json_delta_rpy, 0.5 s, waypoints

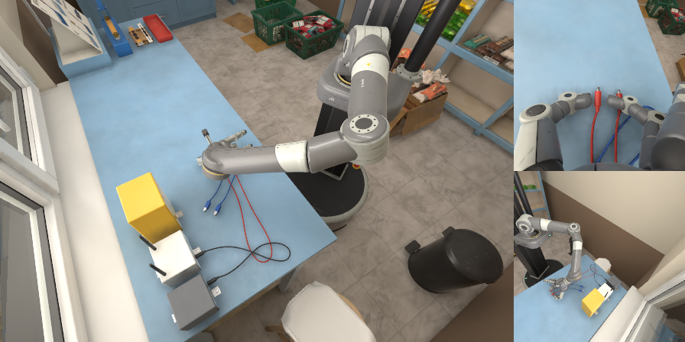R 463 -342 769, -50 -50 -71, -81 57 17, 22, tips 0 -24 158, 30 125 157, 0 21 160, -30 124 157. Camera 896 117 1561, -46 -30 -84, -53 85 0

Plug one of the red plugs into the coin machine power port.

{"arm": {"position": {"x": 0.3, "y": -3.5, "z": -3.5}, "rotation": {"roll": 0.1, "pitch": -0.2, "yaw": 0.2}, "thumb": {"thumb_x": 0.0, "thumb_y": -0.1, "thumb_z": -0.1}, "index": {"index_x": 0.0, "index_y": 0.3, "index_z": -0.3}, "middle": {"middle_x": 0.0, "middle_y": 0.1, "middle_z": -0.1}, "ring": {"ring_x": 0.0, "ring_y": 0.1, "ring_z": -0.1}}}
